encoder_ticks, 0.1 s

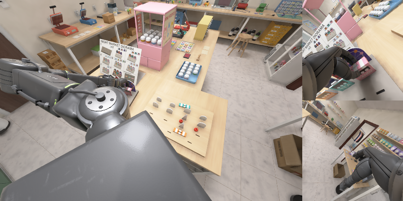R joints 11 103 15 123 78 -57 44, 479 -349 1313, 38 0 -92, 92 0 38, 81, tips 13 -10 103, 18 89 104, 3 90 105, -11 90 102, -24 88 86. L joints 85 127 -127 112 5 -22 90, 220 606 922, 13 10 -99, -76 -63 -17, 27, tips 12 -19 105, 20 -58 106, 5 -59 106, -8 -36 47, -18 -35 43. Torso joints 813. Base. Head 57 54. Camera 91 62 1474, 32 50 -80, 84 -55 0
2177,3220,2221,3446,2935,1397,2545,81,13,-10,103,18,89,104,3,90,105,-11,90,102,-24,88,86,3013,3494,599,3325,2110,1800,3068,27,12,-19,105,20,-58,106,5,-59,106,-8,-36,47,-18,-35,43,813,0,0,2048,2696,2657

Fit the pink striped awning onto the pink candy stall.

2176,3220,2221,3446,2934,1398,2545,81,13,-10,103,18,89,104,3,90,105,-11,90,102,-24,88,86,3021,3528,614,3352,2091,1799,3066,35,12,-15,105,20,-63,106,5,-63,106,-8,-34,50,-18,-34,45,813,0,0,2048,2694,2657
